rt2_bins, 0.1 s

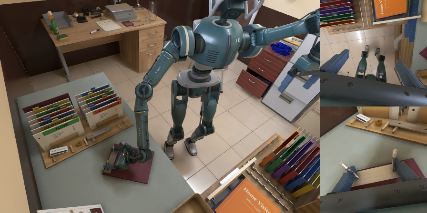R 395 -645 24, -37 -78 -51, -90 43 0, 86. L 492 86 489, 0 0 -100, 0 -100 0, 110. Base. Camera 863 -565 889, -65 22 -73, 24 97 8

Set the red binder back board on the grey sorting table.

0 128 128 128 125 131 128 1 128 128 128 128 128 128 0 128 128 128
